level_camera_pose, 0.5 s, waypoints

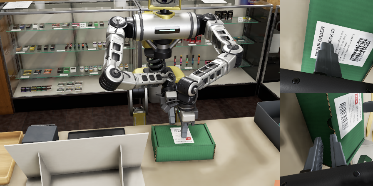R 143 747 1135, 6 61 -79, 5 -79 -61, 14. L 175 719 1004, 0 100 -2, -7 2 100, 0. Base. Camera 818, 0 47 88, 100 0 0
R536687534506561421505421439014 L544680501500600498493502600000 B500500500

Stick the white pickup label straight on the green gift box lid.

R536690533507561421504421439014 L544685499500600498492502600000
